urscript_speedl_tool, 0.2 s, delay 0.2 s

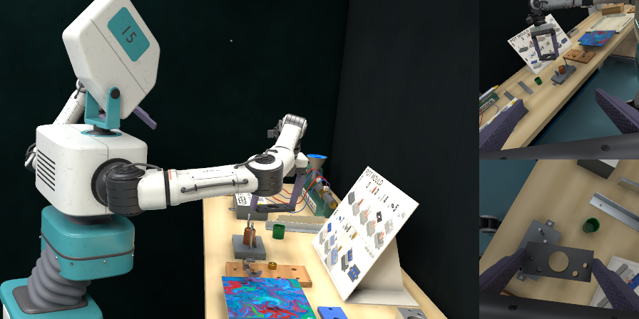R 138 447 1611, -11 96 27, 92 0 39, 120. L -311 294 1827, 77 48 -43, -57 22 -79, 128. Base. Camera 1493, 2 19 98, 100 -8 0

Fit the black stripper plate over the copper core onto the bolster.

speedl(in_tool([0.021, -0.046, -0.003, 0.21, 0.00, -0.70]), a=5) # right
rq_move(37) # right
speedl(in_tool([0.000, 0.000, 0.000, 0.00, 0.00, 0.00]), a=5) # left
rq_move(0) # left
set_base([0.000, 0.000, 0.00])
